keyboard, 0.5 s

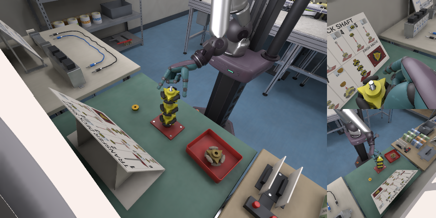R 52 436 492, -26 73 -63, -93 -1 37, 64, tips 16 -7 125, 15 100 125, 6 44 66, -10 42 58, -22 40 53. Camera 655, 3 74 67, 100 -4 0

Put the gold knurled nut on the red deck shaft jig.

> d17 r19 w44 middle 0 -1 4 ring 0 -3 5 little 1 -2 4
